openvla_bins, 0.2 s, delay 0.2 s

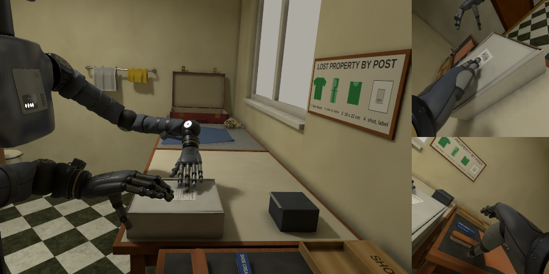R -127 157 586, 63 74 21, 77 -63 -10, 96, tips 15 -12 123, 21 106 124, 4 107 125, -13 107 122, -28 104 102. L -73 169 929, -2 100 4, -3 -4 100, 23, tips 56 -104 74, 27 -144 97, 3 -140 114, -18 -145 98, -40 -121 87. Base. Camera 442, 5 -97 -23

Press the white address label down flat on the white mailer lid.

128 128 128 128 128 128 255 128 128 128 128 128 128 128 128 128 128 128 128 128 128 128 118 128 127 127 128 126 64 128 128 128 128 128 128 128 125 126 128 128 128 129 129 129 128 128 128
